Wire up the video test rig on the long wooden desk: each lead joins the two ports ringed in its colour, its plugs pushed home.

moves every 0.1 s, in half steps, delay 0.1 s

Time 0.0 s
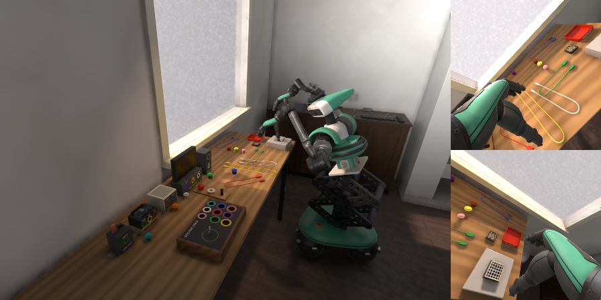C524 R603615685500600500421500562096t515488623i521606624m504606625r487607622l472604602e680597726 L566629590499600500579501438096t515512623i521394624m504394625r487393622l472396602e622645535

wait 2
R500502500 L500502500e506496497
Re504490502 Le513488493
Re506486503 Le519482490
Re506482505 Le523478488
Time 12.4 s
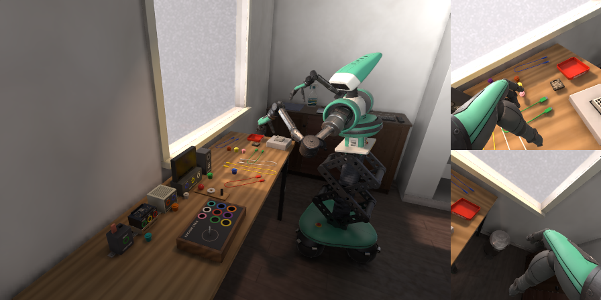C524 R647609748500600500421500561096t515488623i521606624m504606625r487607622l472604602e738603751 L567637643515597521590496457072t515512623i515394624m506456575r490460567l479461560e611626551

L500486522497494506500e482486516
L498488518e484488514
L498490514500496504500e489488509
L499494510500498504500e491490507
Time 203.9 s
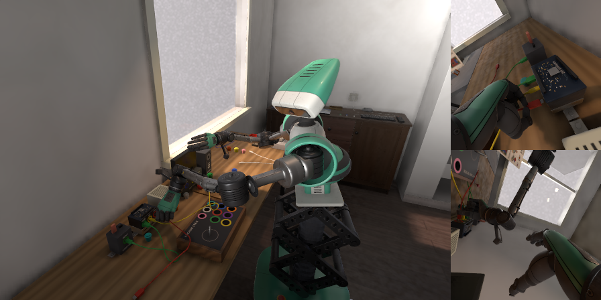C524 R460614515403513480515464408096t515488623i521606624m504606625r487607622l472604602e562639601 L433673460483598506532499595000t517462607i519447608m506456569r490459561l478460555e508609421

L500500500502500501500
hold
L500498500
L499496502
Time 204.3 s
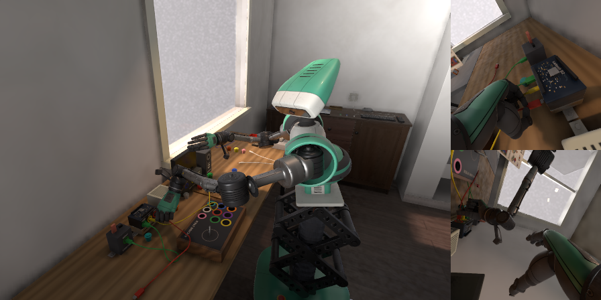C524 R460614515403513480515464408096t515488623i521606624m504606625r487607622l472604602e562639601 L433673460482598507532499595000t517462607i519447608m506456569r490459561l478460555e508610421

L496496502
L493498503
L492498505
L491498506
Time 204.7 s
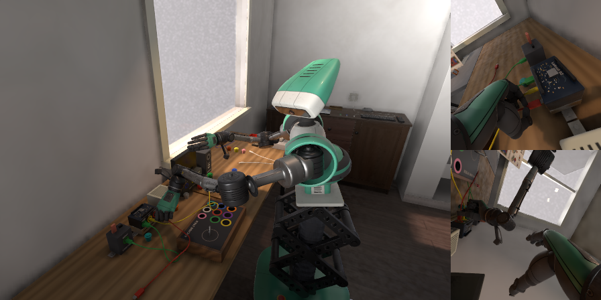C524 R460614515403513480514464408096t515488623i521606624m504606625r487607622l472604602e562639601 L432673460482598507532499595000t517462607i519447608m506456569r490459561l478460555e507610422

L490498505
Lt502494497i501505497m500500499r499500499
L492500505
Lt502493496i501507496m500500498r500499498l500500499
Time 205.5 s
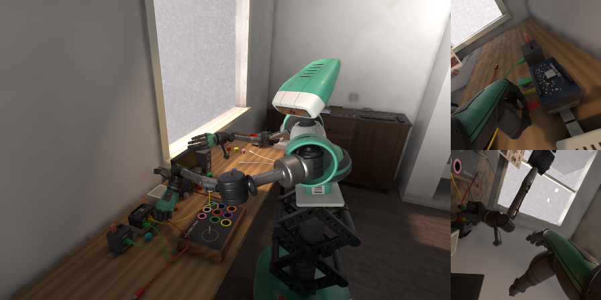C524 R460613515403513480515464408096t515488623i521606624m504606625r487607622l472604602e562639601 L431673460483598507531499595000t516462606i520446608m507456567r490458559l478460554e507610423

L484500511t502490495l501500501
L482500514t502490494i500510494
L481500516t501489494
L482502514500502500500
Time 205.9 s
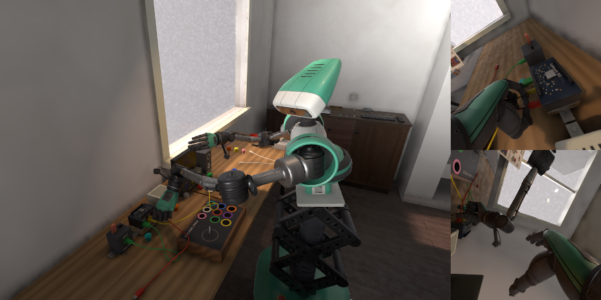C524 R461613515403513480515465408096t515488623i521606624m504606625r487607622l472604602e562639601 L430673461482598507531499595000t516462606i519447608m507456568r490459560l479460555e506610425

Lt503488494i502511494
hold
Lt504487492i503512492l500500499
hold
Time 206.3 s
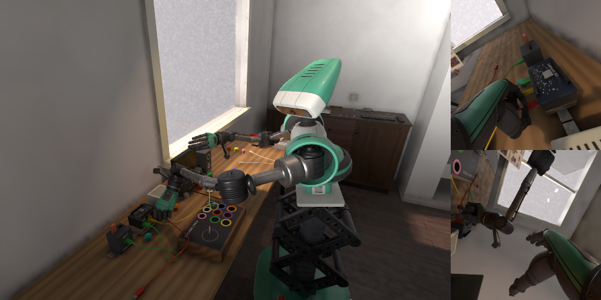C524 R461613515403513480515465408096t515488623i521606624m504606625r487607622l472604602e562639601 L430673462482598506531500595000t516461606i520447608m507456568r490459560l479460555e506610426

L482498510t504486491i503514491m500500499r500499499
L481498512
L478498512
L477498514t504484490i503515490m500500499l500499499
L474498515
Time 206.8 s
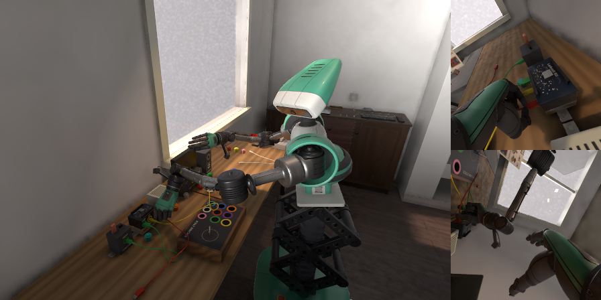C524 R461613515403513480515465408096t515488623i521606624m504606625r487607622l472604602e562639601 L430673462483598506531500595000t515461606i519447608m507456567r490458559l479460554e506610426

Lt505483489i504516489r499500499
hold
L474500515t505482488i504517488m500500499
hold
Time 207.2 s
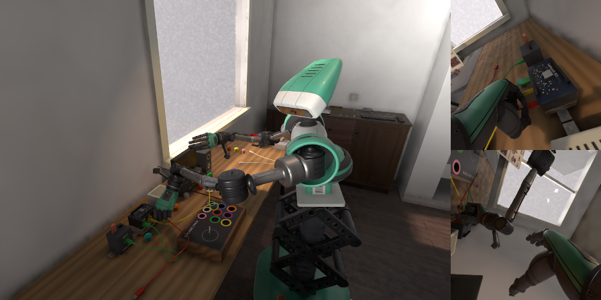C524 R461613515403513480515465408096t515488623i521606624m504606625r487607622l472604602e562639601 L430673462483598506530500595000t515461606i519446608m507456566r490458559l478459553e506610426

Li504518487r500499499
L479500511t505481487i504519487m500499499l500500499
L487500506
L496500502t504486491i503513491m500500502r500501501l501501501
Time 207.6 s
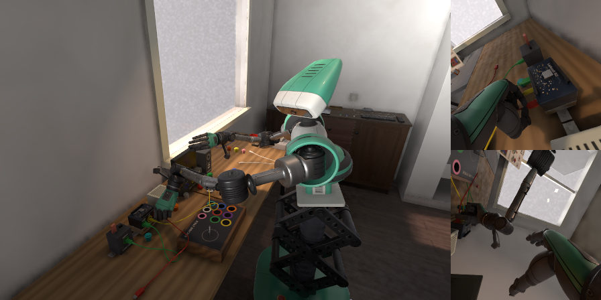C524 R461613515403513480515465408096t515488623i521606624m504606625r487607622l472604602e562639601 L430673462482598506531500595000t515461606i519447608m507456565r490457558l478459553e506610426

L507500497t503498498i501501497m500501505r500502504l501502503
L509500496t502506501i499493500m500501508r500502506l501502506
L512498496t502508502i499491501r500500504
L512490496t501508501i498492501m500500502r500499503l500500503
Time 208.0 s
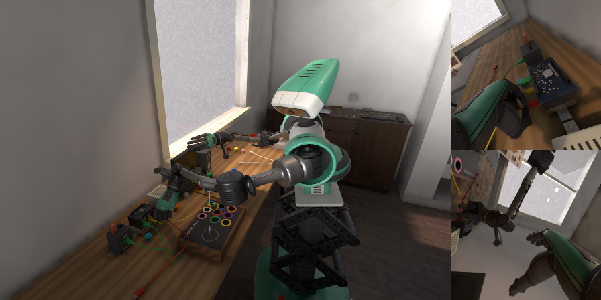C524 R460614516403513480514464408096t515488623i521606624m504606625r487607622l472604602e562639602 L431673462482598507532499595000t517462606i519445607m507456570r490459562l479461556e507610423

L510480495t500503500i499495501m499500502r500500502l500500502
L515464491t500500499e504478479
L526448488t500502500i500498500m500500502
L544434478500502500500t500502500r500501501
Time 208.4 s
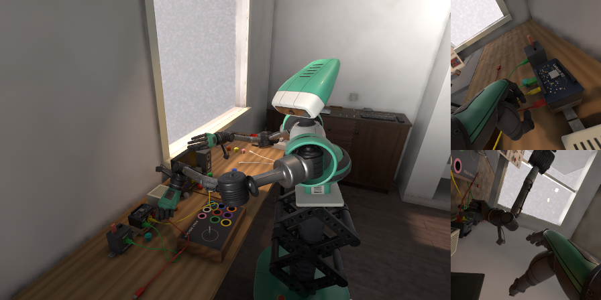C524 R460614515403513480514464408096t515488623i521606624m504606625r487607622l472604602e562639602 L434669460482598507532499595007t518468607i518436608m506457573r490459565l478461559e508608420

L557424472500506500500
L557428472502518501500
L550438477502532504500
L544448478504544505500
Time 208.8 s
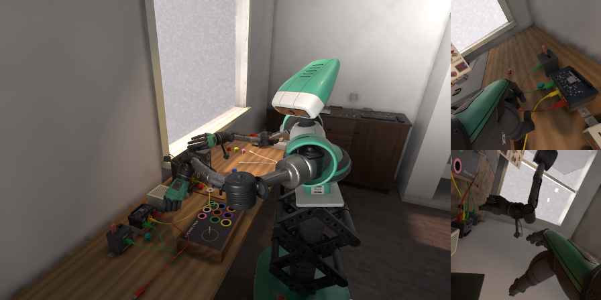C524 R460613515403513480515464408096t515488623i521606624m504606625r487607622l472604602e562639602 L446652454481598509541499591009t518470607i518435608m506457574r490460566l478461560e517601403

L540452480503546507500e564478427
L533462485501540506500
L523472489502530504500
L513488494
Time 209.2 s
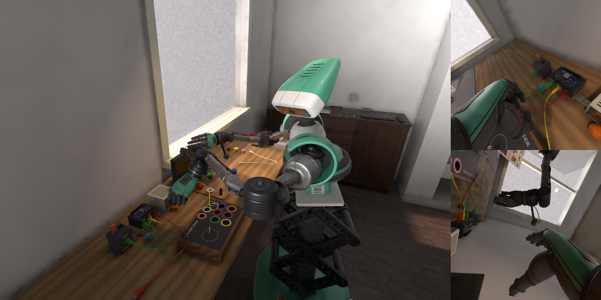C524 R460613515403513480515464408096t515488623i521606624m504606625r487607622l472604602e562639602 L454643451481597516567501575009t518470607i518435608m506457574r490460566l478461560e529598390

hold
L499498502500500500500
hold
hold
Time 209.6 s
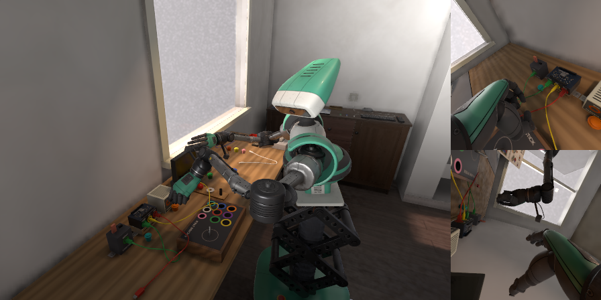C524 R460614515403513480514464408096t515488623i521606624m504606625r487607622l472604602e562639602 L455642451481597518569500572009t518470607i518435608m506457574r490460566l478461560e529598389

B501505499
B502514496
L498502496 B503524493
B503534491
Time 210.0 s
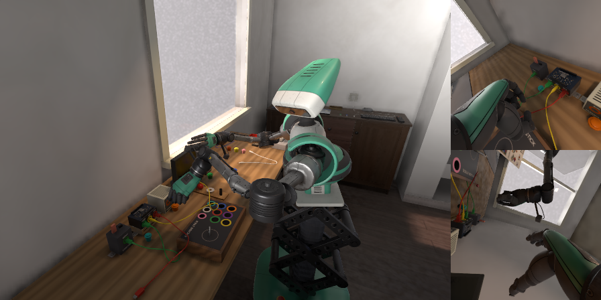C524 R459613514403513480514464408096t515488623i521606624m504606625r487607622l472604602e562639597 L453642449481597517570501571009t518470607i518435608m506457574r490460566l478461560e526598385

B504542489
B506549487
B507554485
B507559484
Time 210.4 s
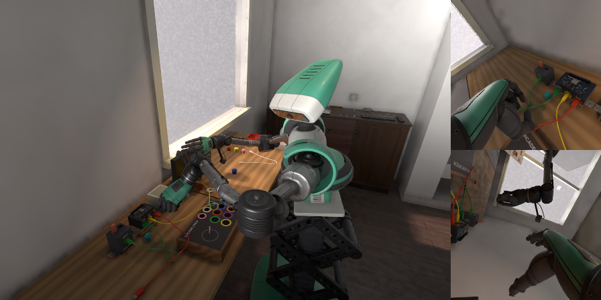C524 R454613502402513483511464407096t515488623i521606624m504606625r487607622l472604602e560639584 L447642437481597518572501569009t518470607i518435608m506457574r490460566l478461560e519598373

B508562483
B508563483
B508562483
B507559484
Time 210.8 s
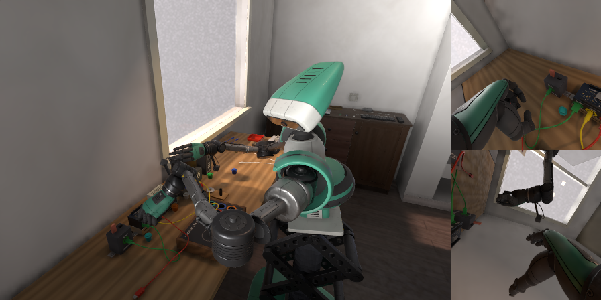C524 R444614482401513489506464407096t515488623i521606624m504606625r487607622l472604602e553639555 L432642418483597520576500565009t518470607i518435608m506457574r490460566l478461560e499598347

B507555485
B506550486
B505544488
B504536490
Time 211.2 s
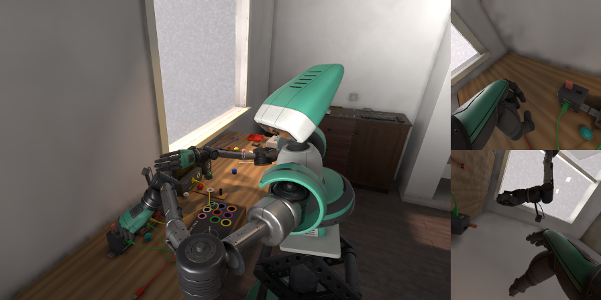C524 R435614467401513493501465407096t515488623i521606624m504606625r487607622l472604602e548639536 L421642403484597520579500562009t518470607i518435608m506457574r490460566l478461560e485598331

B503527493
B502517495
B501507498
B500502500
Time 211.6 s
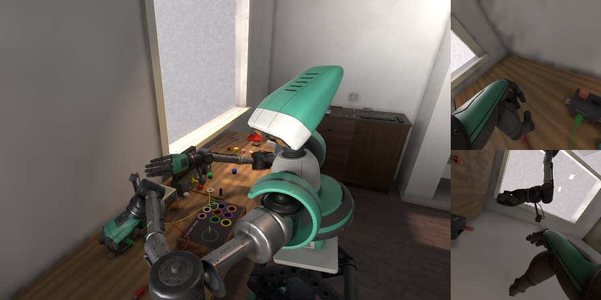C524 R431614460401513495500465406096t515488623i521606624m504606625r487607622l472604602e546639530 L416642397484597521580500560009t518470607i518435608m506457574r490460566l478461560e480598325

hold
B500502499
B501503499
B501505499
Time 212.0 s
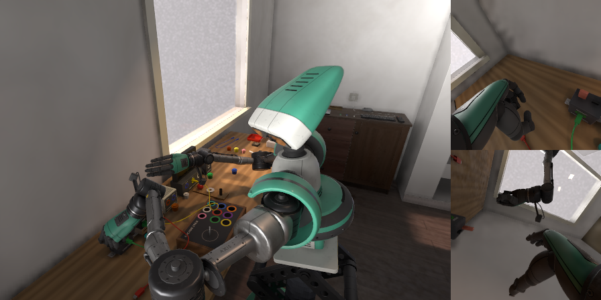C524 R431614460401513495500464407096t515488623i521606624m504606625r487607622l472604602e546639529 L416642397484597520580501560009t518470607i518435608m506457574r490460566l478461560e480598325

R498500499 B501505499
B500506498
B500506498
B501507498
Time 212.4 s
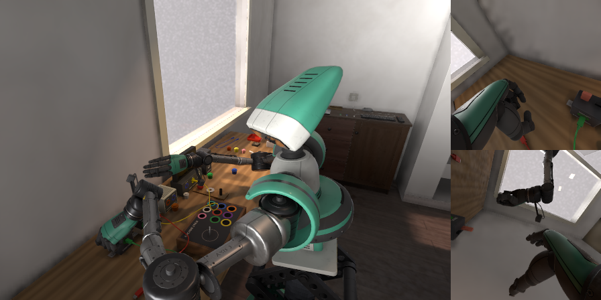C524 R430614459401513496499464407096t515488623i521606624m504606625r487607622l472604602e545639527 L414642396484597521580500560009t518470607i518435608m506457574r490460566l478461560e478598323

B501508498
B501509498
B501509498
B501509497
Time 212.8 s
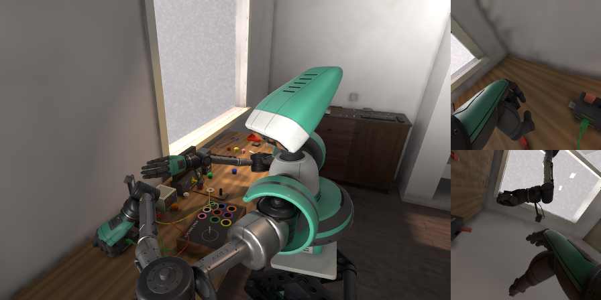C524 R429614457401513496499464407096t515488623i521606624m504606625r487607622l472604602e544639524 L413642394484597521581500559009t518470607i518435608m506457574r490460566l478461560e476598321

B501510497
B501510497
B501510497
B501511497
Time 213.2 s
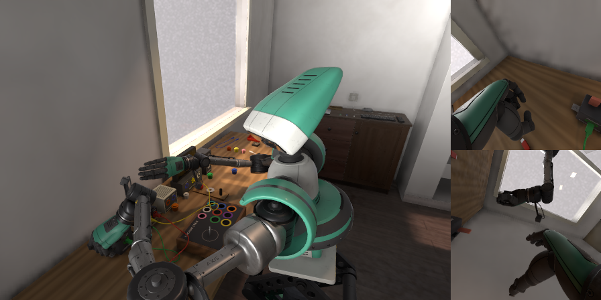C524 R427614454401513497498464407096t515488623i521606624m504606625r487607622l472604602e543639520 L410642391484597521581500559009t518470607i518435608m506457574r490460566l478461560e472598317

B502511497
B502511497
B501511497
B501510497
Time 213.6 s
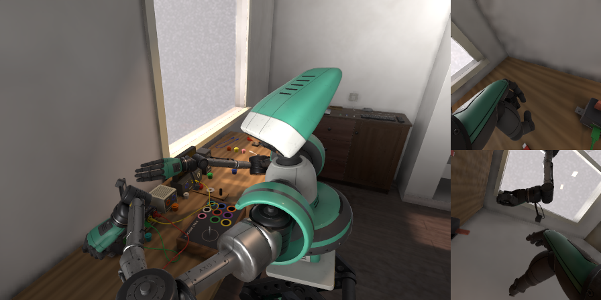C524 R425614451401513498497464407096t515488623i521606624m504606625r487607622l472604602e541639516 L407642388485597521582500558009t518470607i518435608m506457574r490460566l478461560e469598314

B501510498
B501510498
B501510497
B501509497
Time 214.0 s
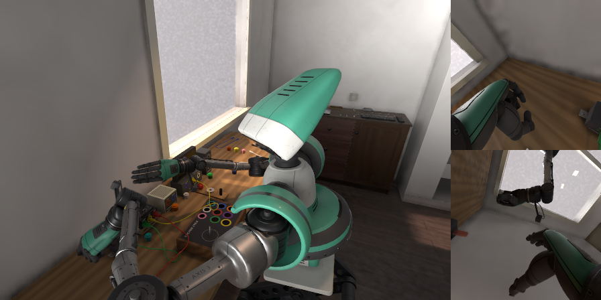C524 R423614448401513499496464407096t515488623i521606624m504606625r487607622l472604602e540639513 L406642386485597521582500557009t518470607i518435608m506457574r490460566l478461560e467598311

B501508498
B501508498
B501507498
B500506498
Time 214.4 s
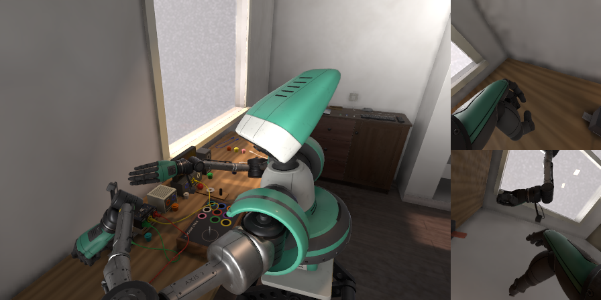C524 R422614446401513500496464407096t515488623i521606624m504606625r487607622l472604602e539639510 L403642384485597521582500557009t518470607i518435608m506457574r490460566l478461560e464598309

B500505499
B501505499
B501504499
B500503499
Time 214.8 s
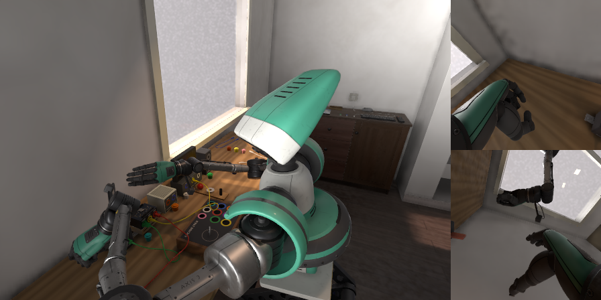C524 R421614444401513500495464407096t515488623i521606624m504606625r487607622l472604602e538639508 L402642382485597521583500556009t518470607i518435608m506457574r490460566l478461560e463598307

B500502499
hold
hold
hold
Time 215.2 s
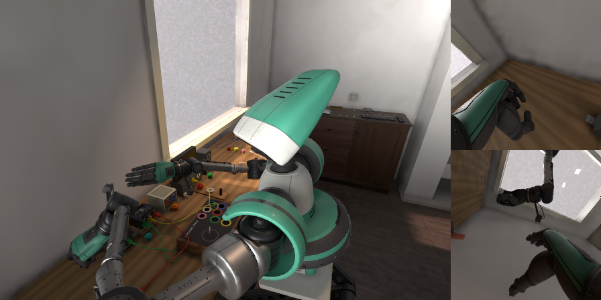C524 R420614444401513500495464407096t515488623i521606624m504606625r487607622l472604602e538639507 L402642382485597521583500556009t518470607i518435608m506457574r490460566l478461560e462598307

hold
hold
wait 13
R510498512501500498500 L502500501497508497500t500502500i500499500
R523496530502500494500 L504500501492518493500
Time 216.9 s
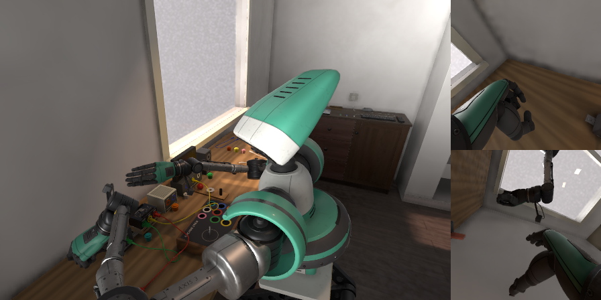C524 R420614444401513500495464407096t515488623i521606624m504606625r487607622l472604602e538639507 L402642382486597521583500555009t518470607i518435608m506457574r490460566l478461560e462598307

R540494555503500491500 L508500503486530491500
R554492575504498489500 L511502506481540487500
R562490588502496488500 L511504506480546484500
R567490592502496488500 L512504507479548482500
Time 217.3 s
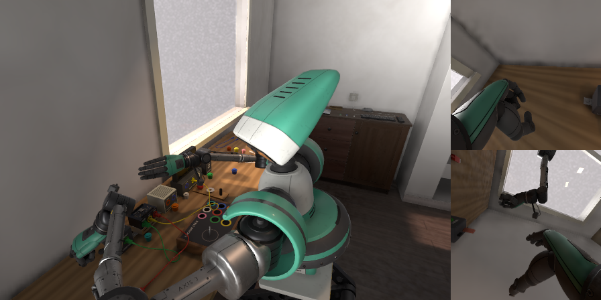C524 R432613460402521500493467406096t515488623i521606624m504606625r487607622l472604602e553626519 L404643383500600510596497529012t518472607i518434608m506457574r490460566l478461560e462597306

R567492592503496492500 L513504507478550484500
R567492590501494496500 L512504507480552484500
R567492592499492502500 L512506507482552485500
R567492592497492508500 L512506507484552486500e495492507
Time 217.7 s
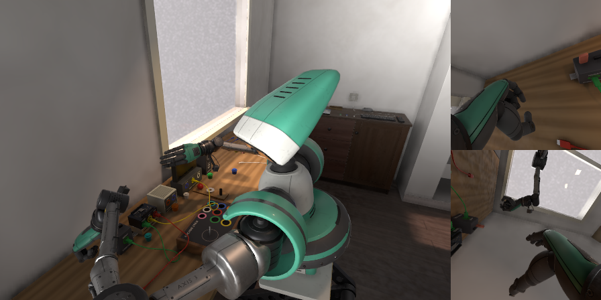C524 R445611477403525497495469405096t515488623i521606624m504606625r487607622l472604602e568625521 L407644383512599494599488497012t518472607i518434608m506457574r490460566l478461560e461597307

R564494589495492513500 L515506505485552484500
R558496582495492515500e538556465 L515504505485552484500
R543498564493494512500e519558464 L515506505486552486500
R527500544495498509500e507540475 L515506505486552486500
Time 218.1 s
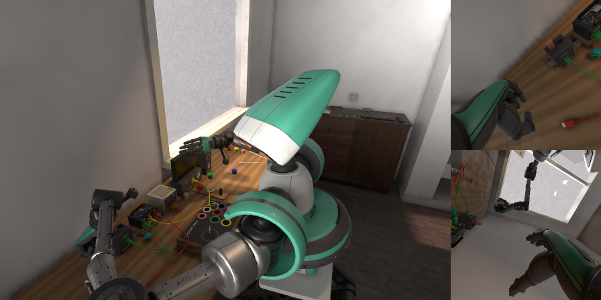C524 R459610496402515489505465407096t515488623i521606624m504606625r487607622l472604602e581635514 L411645384517595474587473458012t518472607i518434608m506457574r490460566l478461560e460596309

R513500522e503522486 L515506505488554485500
L515506505488554485500
L515504505490554486500
L518506504492554487500
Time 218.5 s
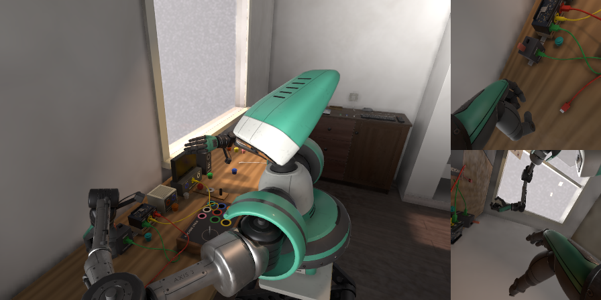C524 R460610499401513489505464407096t515488623i521606624m504606625r487607622l472604602e582638512 L413646385515591460564461434012t518472607i518434608m506457574r490460566l478461560e458596311

L518506504492554487500
L518504504493556485500
L516504504495556485500e494498511
L516506502497554486500e494496511
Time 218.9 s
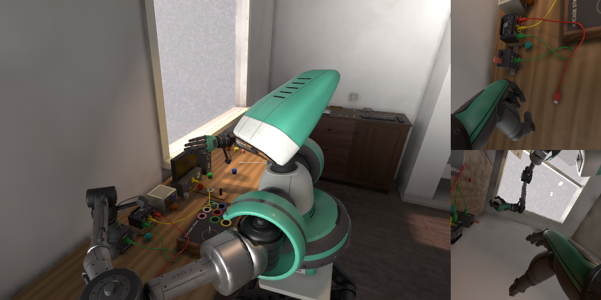C524 R460610499401513489505464407096t515488623i521606624m504606625r487607622l472604602e582638512 L417648385506587451527451417012t518472607i518434608m506457574r490460566l478461560e457597314

L516506502499554485500
L516506502499554485500
L516504504499554485500
L516504504499554485500
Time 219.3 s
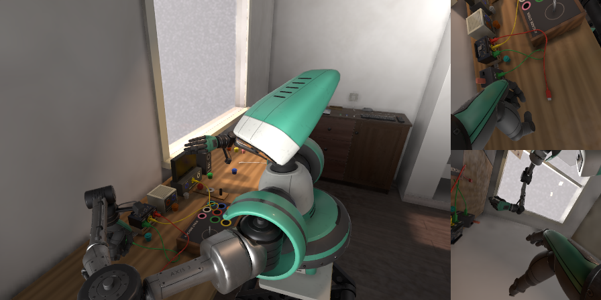C524 R460610499401513489505464407096t515488623i521606624m504606625r487607622l472604602e582638512 L420649386493586450482449416012t518472607i518434608m506457574r490460566l478461560e455597317

L516504502502554484500
L517504500504554484500
L517504500504554484500
L515502499504552482500e493500514
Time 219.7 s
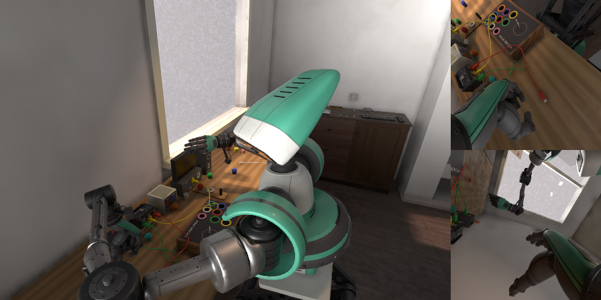C524 R460610499401513489505464407096t515488623i521606624m504606625r487607622l472604602e582637512 L423650386484588455448454428012t518472607i518434608m506457574r490460566l478461560e454599319

L513502500506552483500e493498514
L513504500506552483500
L513504498507552481500
L513502498509552480500
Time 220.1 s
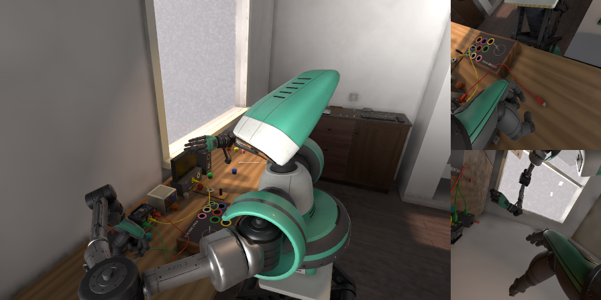C524 R460610499401513490505464407096t515488623i521606624m504606625r487607622l472604602e582638512 L426651387480592467416467457012t518472607i518434608m506457574r490460566l478461560e452600323

L513504498509552480500
L513504500509552482500
L511504500511550481500
L511504500512550479500e495502515
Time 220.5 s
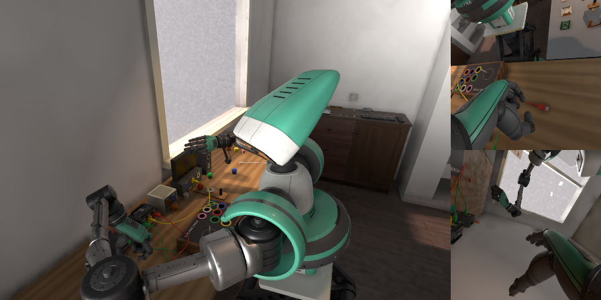C524 R460610499401513490505464407096t515488623i521606624m504606625r487607622l472604602e582638512 L429652388483597480403480487012t518472607i518434608m506457574r490460566l478461560e451601325

L511504500512550479500e494498517
L511504500512548479500e494488517
L513516500509542482500e495486515
L516530502507534486500e495492513
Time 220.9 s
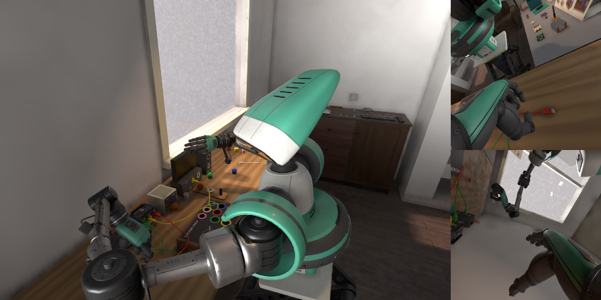C524 R460610499401513489505464407096t515488623i521606624m504606625r487607622l472604602e582637512 L432653388494600493403495522012t518472607i518434608m506457574r490460566l478461560e450601329

L522550504505520491500e497508508
L524562504503508497500e499518504
L521554501
L515536501
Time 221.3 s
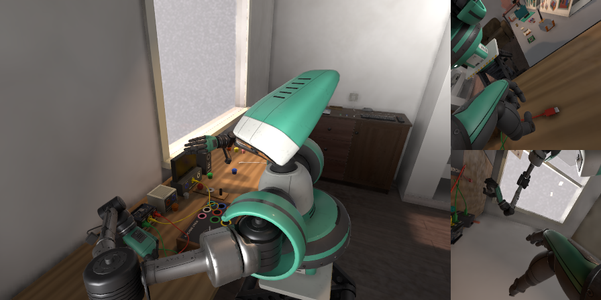C524 R460610499401513489505464407096t515488623i521606624m504606625r487607622l472604602e582638512 L437666389499600497406500535012t518472607i518434608m506457574r490460566l478461560e449603330

L506518500500500500500
hold
hold
hold
L494516498500502500500
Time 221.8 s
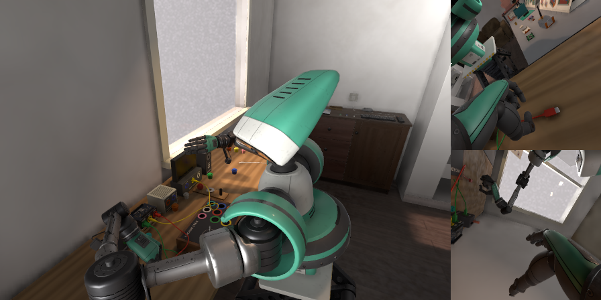C524 R460610499401513489505464407096t515488623i521606624m504606625r487607622l472604602e582638513 L437668389499600497406500535012t518472607i518434608m506457574r490460566l478461560e449604331

L487534493500504500500
L486550491500506500500
L488556492
L493550495
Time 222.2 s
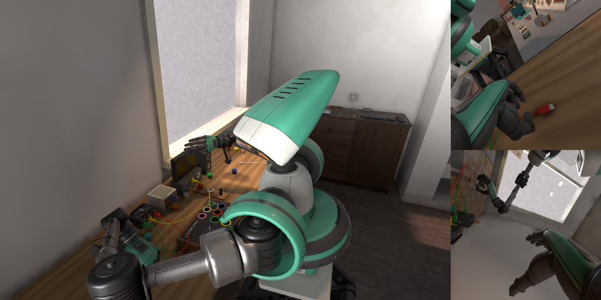C524 R460610499401513490505464407096t515488623i521606624m504606625r487607622l472604602e582638512 L435677388499600497408500538012t518472607i518434608m506457574r490460566l478461560e449608333

L498538499502502501500
L500526500
L500514500
hold
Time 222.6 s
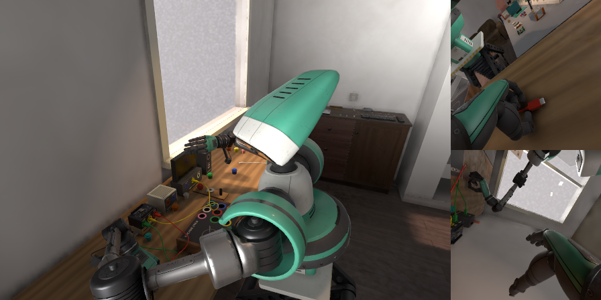C524 R460610499401513489505464407096t515488623i521606624m504606625r487607622l472604602e582638513 L434684387499600497408500539012t518472607i518434608m506457574r490460566l478461560e449611334

hold
R500500500
Lt499500500i499500500
hold
L500506500
L500508500
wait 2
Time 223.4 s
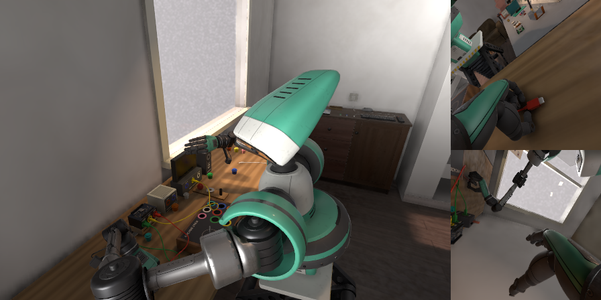C524 R461610499401513489505464407096t515488623i521606624m504606625r487607622l472604602e582638512 L434684387498600497408499539011t517472606i517434607m506457574r490460566l478461560e449611334

Lt500498501i500502501
Lt500496501i500504501
hold
L501506498i500504501
Lt500497500i500504500
